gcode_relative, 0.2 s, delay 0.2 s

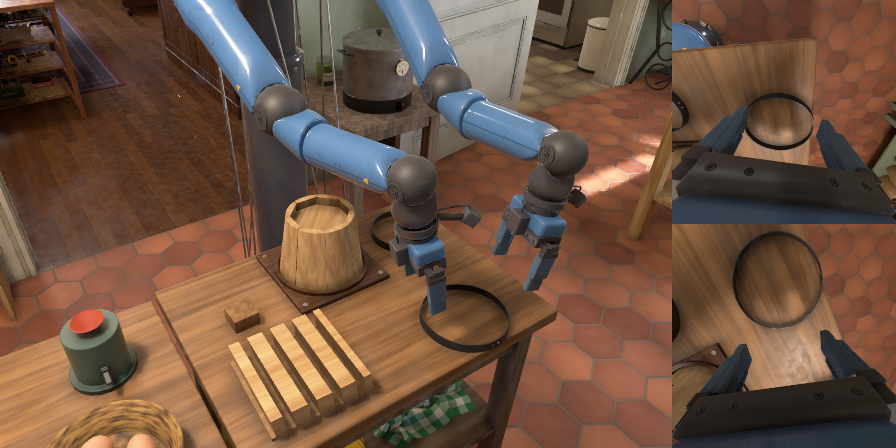R 663 25 105, 2 18 -98, 100 -9 0, 94. L 680 205 106, -2 -18 -98, 99 -10 0, 94. Base. Camera 1266 -387 743, -76 31 -58, 39 92 -1

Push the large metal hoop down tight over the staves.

T1 G91 G1 X0.3 Y0.2 Z-9.4
T2 G91 G1 X0.3 Y0.3 Z-9.3
